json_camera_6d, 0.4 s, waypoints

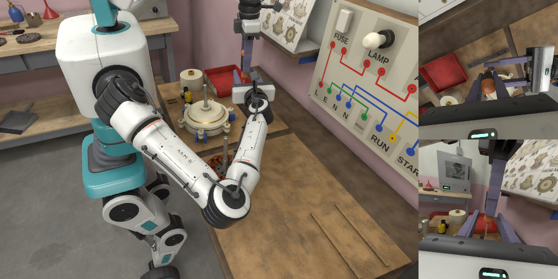R 126 -234 925, -7 -62 78, 100 -7 3, 55. L 126 -255 912, 2 74 67, 8 66 -74, 29. Base. Camera 649, -2 -74 -67
{"right": {"position": [0.126, -0.234, 0.925], "rotation": [-0.038, -0.778, -0.627, 0.997, -0.074, 0.031], "gripper": 0.055}, "left": {"position": [0.126, -0.255, 0.912], "rotation": [0.996, -0.071, 0.046, 0.082, 0.665, -0.743], "gripper": 0.029}, "base": [0.000, 0.000, 0.000]}

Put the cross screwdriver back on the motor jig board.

{"right": {"position": [0.126, -0.234, 0.925], "rotation": [-0.038, -0.778, -0.627, 0.997, -0.074, 0.031], "gripper": 0.017}, "left": {"position": [0.126, -0.254, 0.912], "rotation": [0.996, -0.072, 0.046, 0.082, 0.664, -0.743], "gripper": 0.000}, "base": [0.000, 0.000, 0.000]}
